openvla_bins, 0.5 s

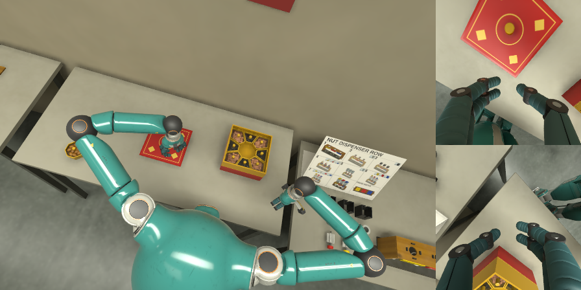R 272 248 1102, -15 43 89, -83 43 -35, 26, tips 0 -22 146, 12 21 147, -12 21 147. L -202 28 1143, -15 43 89, 93 -24 27, 26, tips 0 22 146, 12 -21 146, -12 -21 147. Base. Camera 1208, 14 -42 -89

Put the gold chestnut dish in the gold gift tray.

128 128 128 128 128 128 53 128 128 128 128 128 128 128 128 128 42 117 120 130 128 126 52 128 128 128 128 128 128 128 128 128 128 128 128
